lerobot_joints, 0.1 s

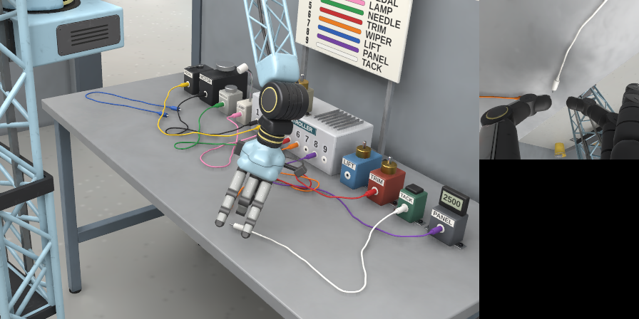R joints -1 82 -41 116 -94 -48 -135, 393 -260 66, -20 17 -96, -85 -51 9, 24, tips 0 -25 158, 30 120 161, 0 22 160, -30 125 157. Torso joints 804. Camera -595 -1159 866, 65 61 -45, 70 -72 4
{"j1.pos": -0.6, "j2.pos": 81.9, "j3.pos": -40.8, "j4.pos": 115.6, "j5.pos": -93.6, "j6.pos": -47.6, "j7.pos": -134.5, "grip.pos": 16, "thumb_x.pos": 0.0, "thumb_y.pos": -24.8, "thumb_z.pos": 157.8, "index_x.pos": 30.3, "index_y.pos": 120.3, "index_z.pos": 161.0, "middle_x.pos": 0.0, "middle_y.pos": 22.4, "middle_z.pos": 160.4, "ring_x.pos": -30.3, "ring_y.pos": 124.5, "ring_z.pos": 157.0, "t1.pos": 803.6}

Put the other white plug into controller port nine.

{"j1.pos": -0.3, "j2.pos": 82.6, "j3.pos": -40.4, "j4.pos": 115.0, "j5.pos": -93.5, "j6.pos": -47.5, "j7.pos": -134.2, "grip.pos": 16, "thumb_x.pos": 0.0, "thumb_y.pos": -24.5, "thumb_z.pos": 158.2, "index_x.pos": 30.3, "index_y.pos": 124.3, "index_z.pos": 157.0, "middle_x.pos": 0.0, "middle_y.pos": 22.5, "middle_z.pos": 160.3, "ring_x.pos": -30.3, "ring_y.pos": 124.4, "ring_z.pos": 157.1, "t1.pos": 803.7}
